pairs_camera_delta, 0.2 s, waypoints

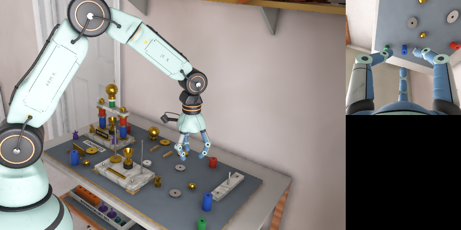R 59 127 1004, 0 92 38, 71 -27 65, 53, tips 0 -34 147, 30 18 146, -30 17 147. Base. Camera 754, 6 -91 -41

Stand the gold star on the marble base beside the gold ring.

position x=-1 y=-7 z=-1 rotation rx=+0.1 ry=-2.8 rz=-1.0 grip=-1 thumb thumb_x=+0 thumb_y=+0 thumb_z=+0 index index_x=+0 index_y=+0 index_z=+0 middle middle_x=+0 middle_y=+0 middle_z=+0
